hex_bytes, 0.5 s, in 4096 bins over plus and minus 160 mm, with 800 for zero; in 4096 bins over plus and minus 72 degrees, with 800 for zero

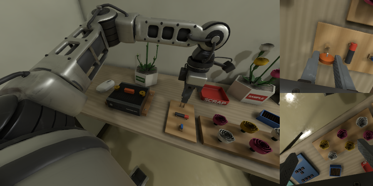R 346 96 41, 0 100 0, -77 0 64, 110. L 179 251 273, 0 100 0, -36 0 -93, 26. Base. Head 40 40. Camera 1119, 0 64 76, 100 0 0

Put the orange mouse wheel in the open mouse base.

80080080080080080000036C83D65D8058017FFFFB800800800800800
